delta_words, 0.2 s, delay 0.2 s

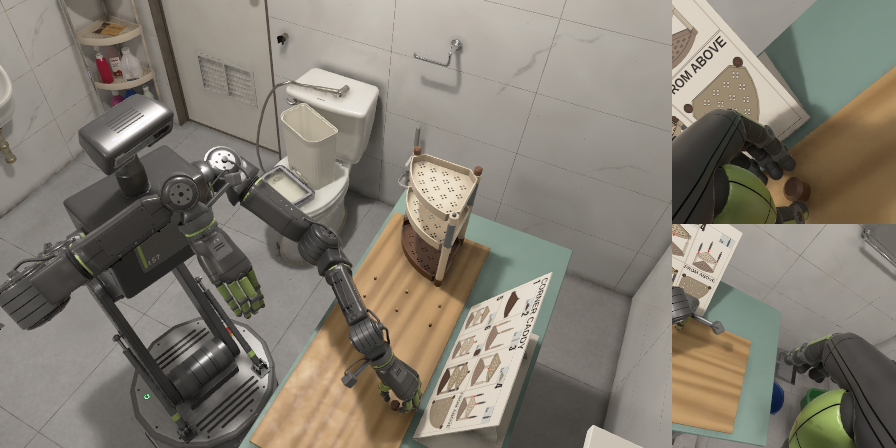R -184 886 624, 0 100 0, 72 0 -70, 96, tips 15 -12 123, 21 106 124, 4 106 125, -13 107 122, -28 104 102. L 149 1301 577, -1 100 0, -84 -1 54, 28, tips 16 -25 124, 21 -68 125, 4 -68 126, -13 -68 122, -28 -72 109. Base. Camera 1338, 0 75 66, 100 0 0

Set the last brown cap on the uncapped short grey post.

R right 0 tipaway 0 L down 10 tipaway 0 close 15t499493500i500508500m500510500r500510500l500509500 B500500500
